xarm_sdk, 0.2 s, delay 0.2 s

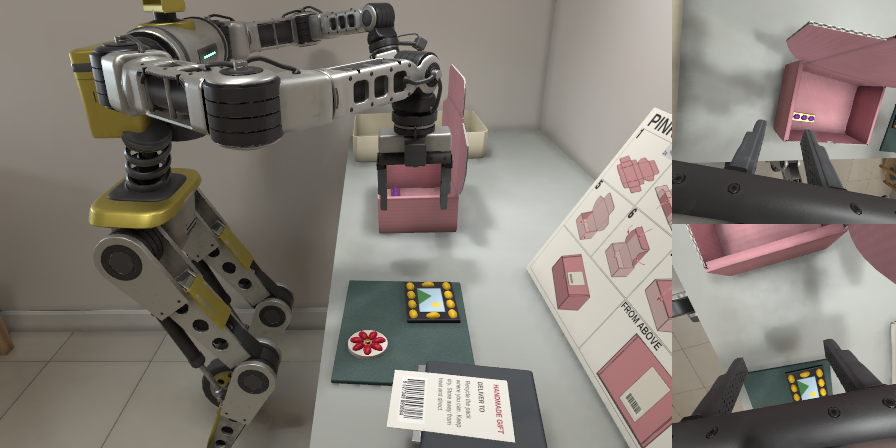R 487 -216 895, 0 1 -100, 100 -3 0, 87. L 480 171 959, 19 -31 -93, -4 -95 31, 40. Base. Camera 424 -977 1230, -8 89 -44, 100 6 -6
right.set_servo_cartesian([486.9, -216.1, 894.7, 179.9, -0.4, 88.1])
right.set_gripper_position(675)
left.set_servo_cartesian([479.8, 171.4, 958.9, 161.7, -11.4, 1.1])
left.set_gripper_position(312)
base.move(0.0, 0.0, 0.0)

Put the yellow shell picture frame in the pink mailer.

right.set_servo_cartesian([496.8, -323.8, 870.0, 180.0, 0.3, 87.7])
right.set_gripper_position(776)
left.set_servo_cartesian([479.8, 171.5, 958.7, 161.8, -11.3, 1.1])
base.move(-0.2, 0.0, 0.0)
